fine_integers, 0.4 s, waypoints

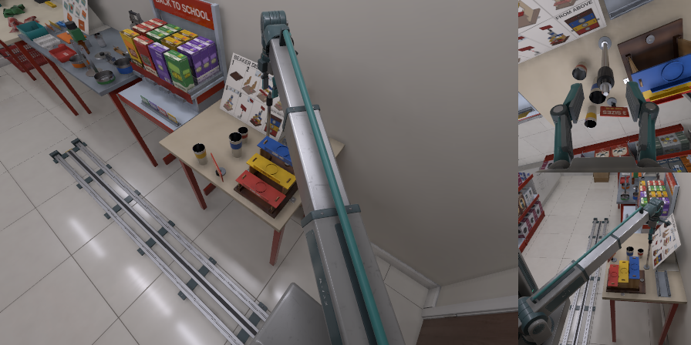R 633 673 1119, 0 0 -100, -32 -95 0, 56. Base. Camera 11 216 1638, 45 37 -81, 64 -77 0
63285,67322,111883,30993,-5063,-48,5561,0,0,0

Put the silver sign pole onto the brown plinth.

63122,67193,106810,30988,-5106,-47,5620,0,12,-1
